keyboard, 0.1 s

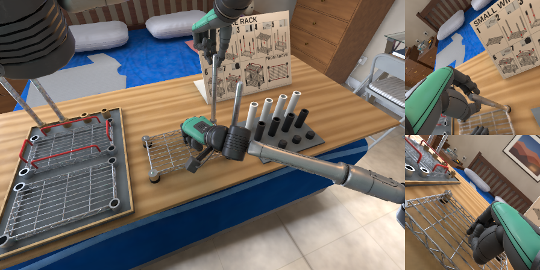R -53 449 389, -25 92 31, -59 -40 70, 0, tips 21 44 80, 17 51 125, 6 44 74, -10 40 66, -22 38 60. L 30 235 496, 0 100 -1, 54 -1 -84, 10, tips 15 -33 125, 24 -59 126, 6 -56 126, -10 -40 66, -21 -39 59. Base. Head 6 39. Camera 682, -1 73 68, 100 1 0

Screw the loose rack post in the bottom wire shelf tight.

L> e6 x10 thumb 0 -5 -1 index 0 3 0 middle 0 -1 -1
